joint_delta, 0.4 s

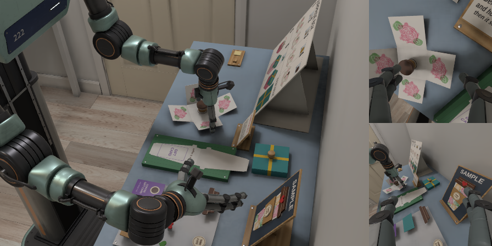R joints 30 9 63 71 -83 15, 621 -110 993, 21 88 -44, 95 -29 -13, 126, tips 0 -75 146, 12 74 147, -12 74 147. L joints 9 0 84 -10 -100 127, 437 276 813, -13 17 -98, 60 -77 -22, 115, tips 0 66 145, 12 -66 147, -12 -65 147. Torso joints 820. Base. Camera 873 -691 1795, -34 63 -69, 91 42 -6

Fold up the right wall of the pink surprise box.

R500500499500500500500 L500506465507536506499t500498500i500502500m500501500
